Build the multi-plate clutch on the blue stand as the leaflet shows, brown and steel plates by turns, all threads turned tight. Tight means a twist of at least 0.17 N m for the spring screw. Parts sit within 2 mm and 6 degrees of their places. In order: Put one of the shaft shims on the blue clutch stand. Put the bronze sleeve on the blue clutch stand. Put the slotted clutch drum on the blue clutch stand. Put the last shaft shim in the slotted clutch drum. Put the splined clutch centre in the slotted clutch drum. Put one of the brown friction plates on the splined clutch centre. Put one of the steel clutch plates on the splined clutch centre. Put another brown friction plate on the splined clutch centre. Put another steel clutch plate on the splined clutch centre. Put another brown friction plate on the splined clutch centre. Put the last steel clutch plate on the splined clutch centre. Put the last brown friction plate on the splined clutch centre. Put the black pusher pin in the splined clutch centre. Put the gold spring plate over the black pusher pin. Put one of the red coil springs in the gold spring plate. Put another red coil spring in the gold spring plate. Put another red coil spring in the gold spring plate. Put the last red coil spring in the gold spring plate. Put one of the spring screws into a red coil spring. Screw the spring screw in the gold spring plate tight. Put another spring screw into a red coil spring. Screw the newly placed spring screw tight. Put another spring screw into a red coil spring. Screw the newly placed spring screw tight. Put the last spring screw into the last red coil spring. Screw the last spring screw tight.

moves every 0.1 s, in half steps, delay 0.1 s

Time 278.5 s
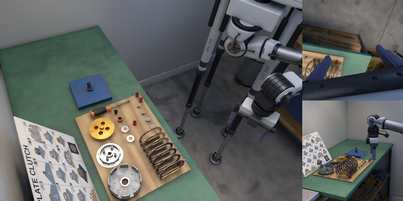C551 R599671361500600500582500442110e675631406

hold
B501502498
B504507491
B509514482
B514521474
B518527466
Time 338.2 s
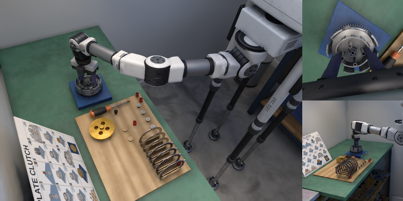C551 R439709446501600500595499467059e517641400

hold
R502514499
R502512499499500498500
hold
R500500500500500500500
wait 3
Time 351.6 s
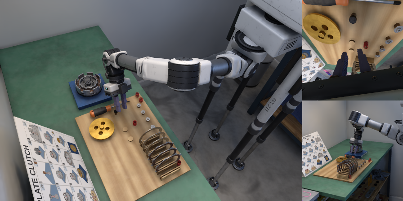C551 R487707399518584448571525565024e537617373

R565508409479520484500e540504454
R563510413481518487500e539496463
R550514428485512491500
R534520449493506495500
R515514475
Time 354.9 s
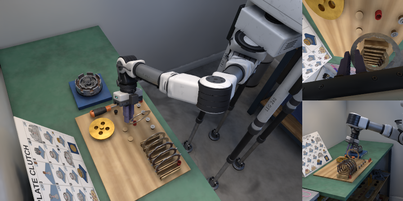C551 R488698387500589455570532564012e554621356

R408488583543488540500
R408484583543488540500
R409484582541488541500
R409482582543486543500
R408484583544486541500
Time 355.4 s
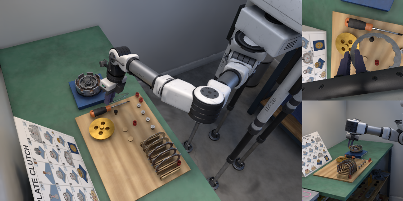C551 R465694408470595488551526582012e551631355

R408486583544488541500
R409498582541488541500
R411512580541488541500
R417532575540488537500
R426546568536490535500
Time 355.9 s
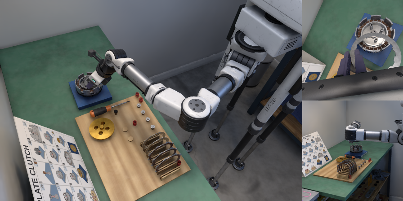C551 R442695428440578515534508594012e545648358

R447550549526492525500
R468544531515496516500
R487528516506498508500
R497512505503500503500
hold
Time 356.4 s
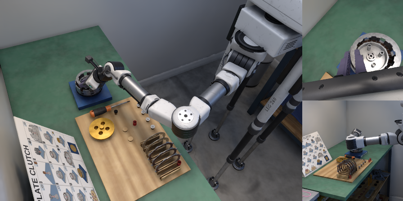C551 R434704435429567522530500596012e543662361

hold
R499508498498502501500
R499514496
R499516496
R499512498497500500510
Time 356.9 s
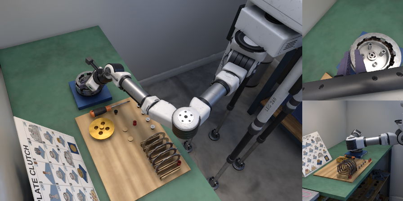C551 R434706434429567522530501595012e543662361

R500508500497500500504
R500502500
hold
hold
hold
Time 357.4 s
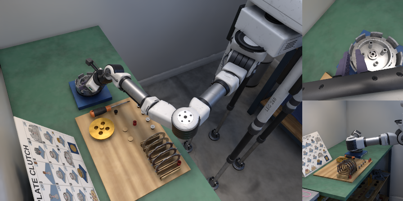C551 R434707434429567521531502595016e543663361

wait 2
R511480491504500499500
R526462479510502500514
R553464457517504499500
R573482441525504495500
R582488430529504494500
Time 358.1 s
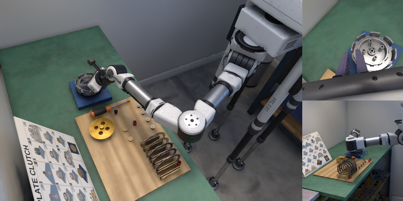C551 R441701428430566528532493595017e555663352

R584482429529504494500
R585476431529504494500
R585474431529504494500
R585472431530506496500
R584470429529506497500
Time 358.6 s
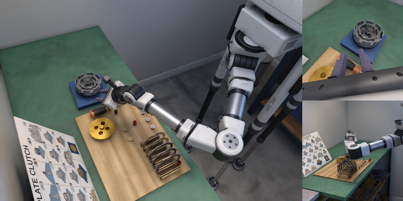C551 R463696410434559546534468589030e585667341

R582470430527504496500
R582470430529504494500
R584470429529506494500
R584470429529506494500
R584470429529506494500
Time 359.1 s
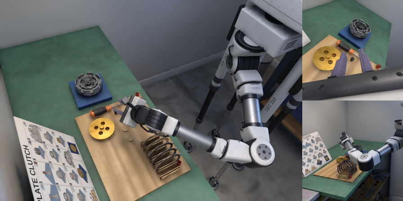C551 R482689394438549561535448578030e607676342

R584470429529506494500
R583470427529506494500
R584470429529504494500
R583468427529504494500
R584470426527506496500
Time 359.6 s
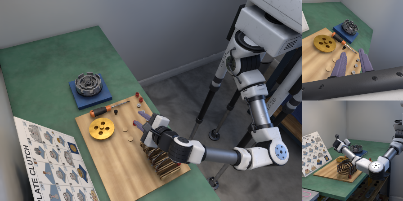C551 R504681375442534574536429560030e625683347

R584472426529506497500
R584478426530506496500
R581496426529506494500
R578520428528504493500
R570552438525504495500
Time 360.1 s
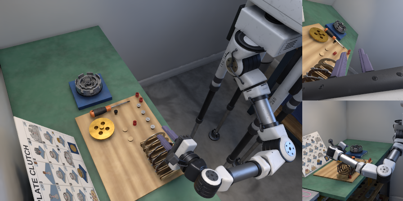C551 R528676355446514583535414537030e635687353

R559576446522504498500
R549590455519504498500
R542592463515504496500
R522576489510502497500
R502554512
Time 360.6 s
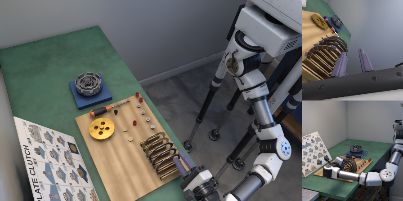C551 R542695343449501586533408521030e635696358

R494530515502502499500
hold
R498502501500500500500
hold
hold
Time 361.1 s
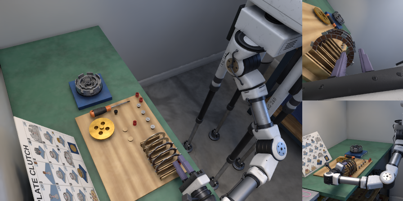C551 R541701345449500586533408519030e634698359

R494500508
R488498517
R488498520
R490500516
R495500509
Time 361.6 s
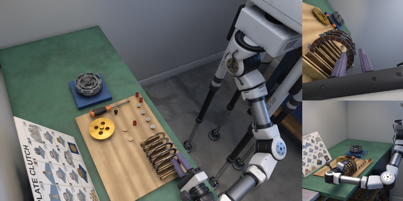C551 R539701348449500586533408519030e635699360

hold
hold
R499500498500500500470
hold
hold
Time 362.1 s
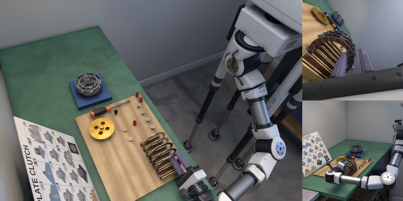C551 R538701349449500586533408519030e635699360

hold
hold
hold
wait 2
R500484503
R500466503
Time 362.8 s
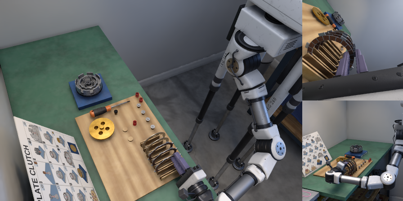C551 R538700349449500586533408519015e635699360

R501446502
R500430500499500498500
R500412500493502498500
R501398502487504497500e512440467
R499392506483504495500e511426463
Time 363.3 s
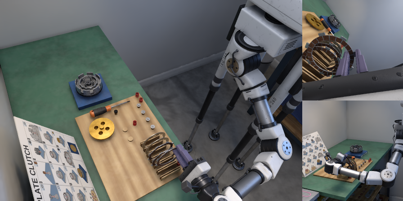C551 R538680349450505587532408523015e637690355

R493398513479504494500
R472422536475506492500
R453454559471506490500
R437490575471506490500
R432518581474506493500
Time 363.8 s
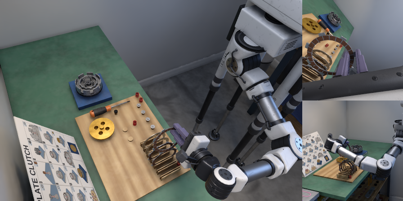C551 R530663360456529585526414543015e634673347

R430532582477506493500
R432536581477506493500
R432534581475504492500
R432534581477504493500e440460477
R431534580477504493500
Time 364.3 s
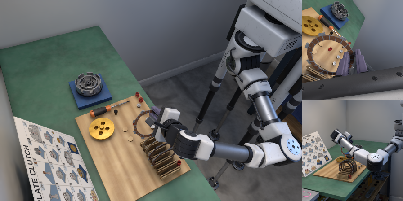C551 R512672381463549579524423559015e621666341

R431534580477504493500
R431534580474506493500
R431534580474506493500
R431534580475504492500
R431536577475504492500
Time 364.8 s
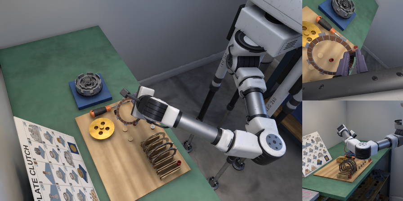C551 R494680402471568568522436574015e597653337

R431536577472506492500
R431536577470506491500
R433538576468506490500
R431538574470506491500
R431538574468506492500
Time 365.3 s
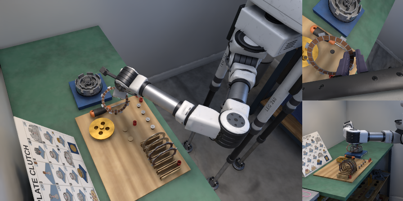C551 R478689421481584551522453586015e571640343

R431536574468506492500
R431534574468506490500
R431534574468506490500
R430532575467508491500
R430530575468508492500
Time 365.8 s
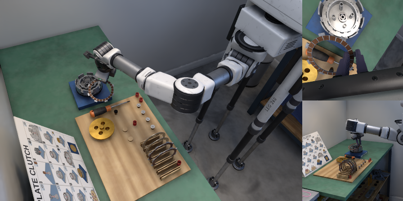C551 R460698440491596526525476594015e539631366

R430522575468506492500
R432518571470506491500
R446520557475506492500
R465526536483504495500
R483518514
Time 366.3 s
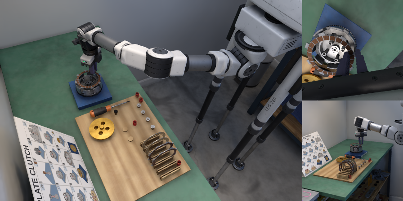C551 R444705459500600501530499595015e516633405

R495508504
R499500498500500500500
hold
R500500500
hold
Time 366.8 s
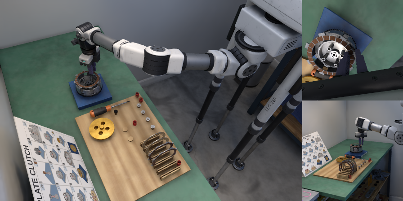C551 R443706459500600500530500595015e516634406

R504508499501500502500
R506514498
R503518497
R500514500500500500510
R500508500500500500505
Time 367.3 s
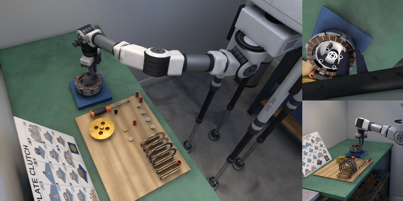C551 R444709459499600501530500595015e516635405

hold
hold
hold
hold
hold
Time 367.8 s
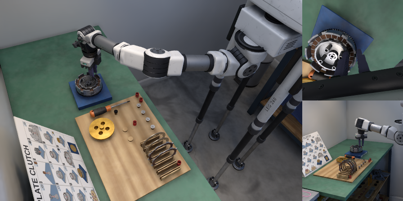C551 R444709459499600501530500595020e516636405

hold
R508478488499502498500
R520458474495504497504
R541454443488510492500
R561470419483516488500
R570488402479520486500
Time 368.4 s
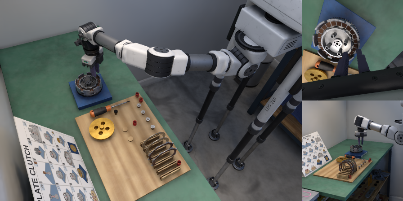C551 R451701448503600493536505593024e520629397

R573498399477520485500
R573506399476520483500
R573512399476520483500
R574516401477520485500
R571516401477520485500
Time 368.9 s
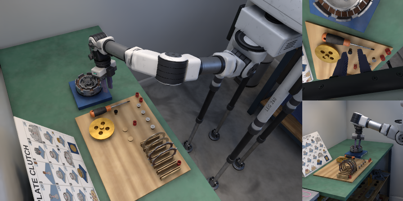C551 R470703423513595472554517583024e529622382

R571514401477520485500
R570514402477520485500
R571514403477520485500e539500450
R571512403477520485500e539506450
R570512402477518485500
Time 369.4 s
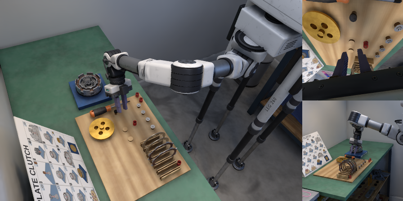C551 R488707397517585451570524567024e539619370

R568508403477518485500
R568508403477520485500e545494461
R566508407480518485500e549506455
R552516424487512490500e542510460
R535520445493506495500
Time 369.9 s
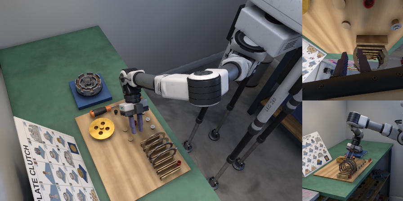C551 R505709373518573434582526551024e550618360

R518516472
R507506489
hold
hold
R502502490497502500500
R508502481496502501500
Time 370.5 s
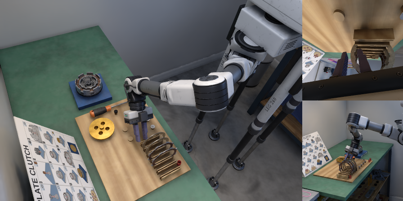C551 R507711369518572433583526550024e553618358

R511502478
R509500482
R504500489
hold
hold
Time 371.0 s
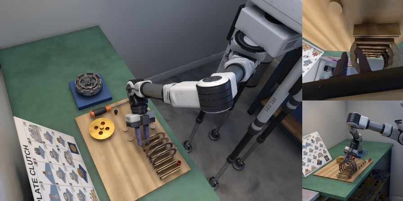C551 R509712365517571432583527549024e555618357

R500500500500500500475
hold
hold
hold
hold
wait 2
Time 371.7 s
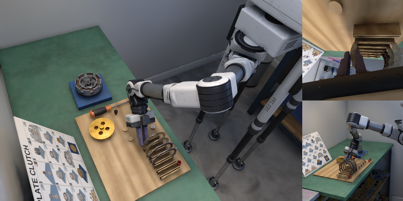C551 R509712365517571432583527549012e555618357

hold
R500484500e511506491
R500466500e520504486
R500446500e527488489
R495436504501500502500
R475444523509498511500
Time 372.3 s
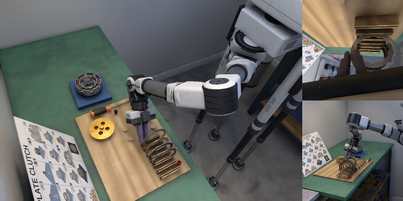C551 R509704365517572432583527549012e558617355

R451464548522494521500
R428486569532490530500
R414498581539486535500
R409500587542486538500
R407496589543488540500
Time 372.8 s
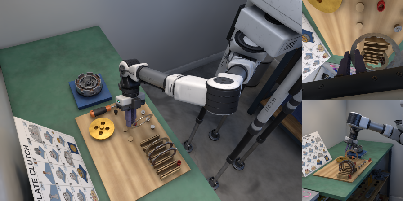C551 R491697383500590456570531564012e558618354

R406490590541488541500
R406486590541488541500
R406484590541488541500
R404484588543488540500
R404484588543486540500
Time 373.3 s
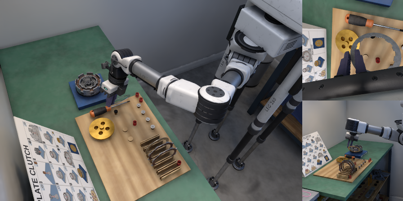C551 R466694405470595489551526582012e553628354

R406486587543486540500
R407496589541488541500
R409510587541488541500
R413530584539490538500
R421546574535490533500
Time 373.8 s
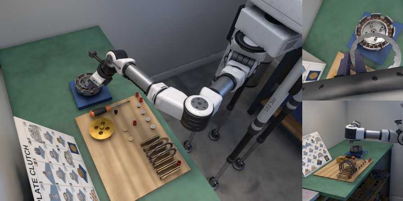C551 R443695427440578515535509593012e545645357

R443552554526492525500
R467548535518496516500
R485530517509498508500
hold
hold
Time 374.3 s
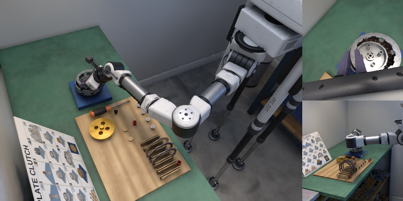C551 R434704435430567522530500595012e543660361

hold
R496506495500502503500
R494512492498504504500
R495516494
R499514498500502503510
R500508500501500502504
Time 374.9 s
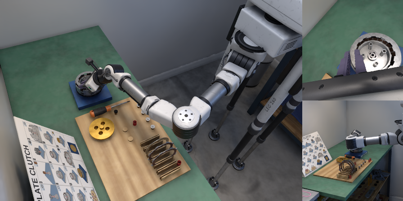C551 R433706434429566523532501595012e543661361

R500502500500500500500
hold
hold
hold
hold
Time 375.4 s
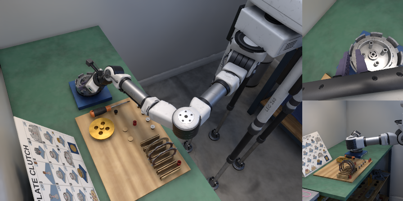C551 R433707434429566523532501595016e543662361

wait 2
R511480491504500499500
R525462480509502498514
R550466460516502497500
R571482445523504497500
R582488436529504494500
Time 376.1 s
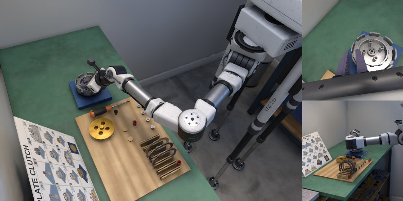C551 R439702430430565528533495594019e549660355

R583482435529504494500
R583476435529504494500
R583472435529504494500
R582470433529506494500
R582470433529506494500
